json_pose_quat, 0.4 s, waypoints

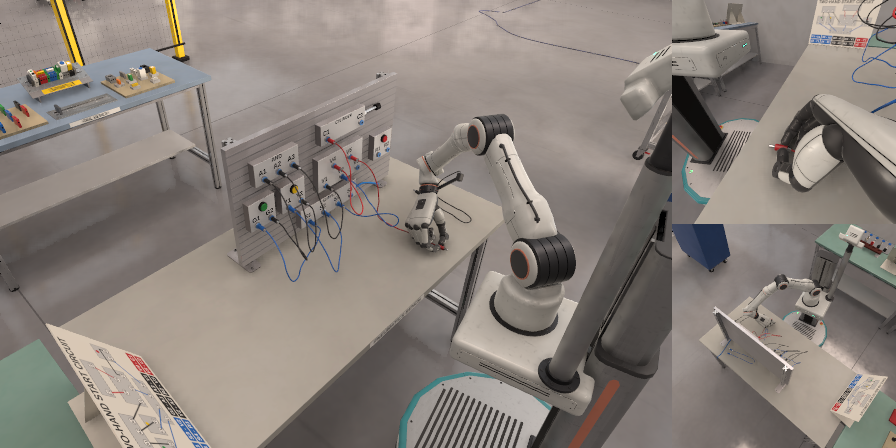R 379 -266 1, -54 11 -84, 19 98 1, 0, tips 25 51 154, 26 78 156, 9 62 99, -14 57 89, -30 57 80. Base. Camera 43 970 1093, 40 -67 -63, -85 -52 1
{"arm": {"position": [0.379, -0.266, 0.001], "rotation": [0.283, -0.090, -0.954, -0.031], "gripper": 0.000, "thumb": [0.025, 0.051, 0.154], "index": [0.026, 0.078, 0.156], "middle": [0.009, 0.062, 0.099], "ring": [-0.014, 0.057, 0.089], "little": [-0.030, 0.057, 0.080]}, "base": [0.000, 0.000, 0.000]}

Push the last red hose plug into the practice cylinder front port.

{"arm": {"position": [0.378, -0.266, 0.026], "thumb": [0.025, 0.056, 0.152], "index": [0.027, 0.073, 0.154], "middle": [0.009, 0.062, 0.094], "ring": [-0.014, 0.058, 0.083], "little": [-0.030, 0.058, 0.076]}}
